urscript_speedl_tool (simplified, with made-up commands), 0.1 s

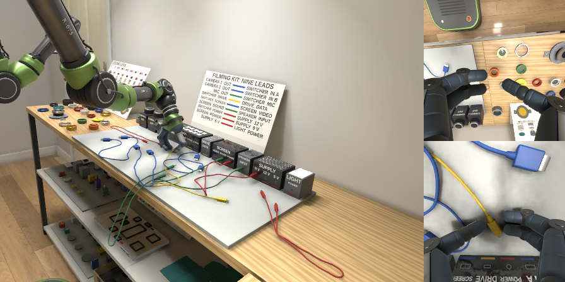R -124 431 1093, 0 100 0, -77 0 63, 23, tips 0 -20 129, 12 20 131, -12 20 131. L -592 218 1284, 0 100 0, -55 0 83, 20, tips 0 19 130, 12 -18 131, -12 -18 131. Base. Camera 447, 2 33 95, 100 -7 0

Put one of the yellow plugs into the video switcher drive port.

right: speedl(in_tool([-0.008, 0.002, -0.112, 0.00, 0.00, -0.17]), a=5)
right: rq_move(208)
right: set_thumb([0.000, 0.000, 0.000])
right: set_index([0.000, 0.000, 0.000])
right: set_middle([0.000, 0.000, 0.000])
left: speedl(in_tool([0.000, 0.000, 0.000, 0.00, 0.00, 0.00]), a=5)
left: rq_move(213)
left: set_thumb([0.000, 0.000, 0.000])
left: set_index([0.000, 0.000, 0.000])
left: set_middle([0.000, 0.000, 0.000])
set_base([0.000, 0.000, 0.00])
